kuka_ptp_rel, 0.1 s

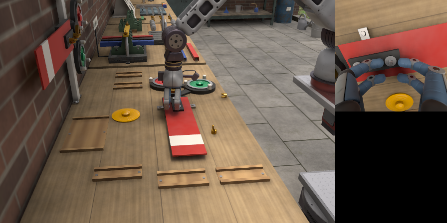R joints -4 48 88 1 44 -77, 921 50 29, 2 1 -100, 16 99 1, 27, tips 18 -22 131, 18 21 131, -18 20 130, -18 -20 130. Torso joints 404. Base. Camera 1018 1017 522, -7 -88 -47, -100 9 -1

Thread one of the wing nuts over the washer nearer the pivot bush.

PTP_REL {A1 -0.18, A2 -0.68, A3 -0.03, A4 0.03, A5 0.74, A6 -1.33}
GRIP(23.7)
SET_thumb({thumb_x 0.0, thumb_y 3.4, thumb_z 0.2})
SET_index({index_x 0.0, index_y -2.0, index_z 0.1})
SET_middle({middle_x 0.0, middle_y -1.1, middle_z 1.2})
SET_ring({ring_x 0.0, ring_y 1.7, ring_z 0.4})
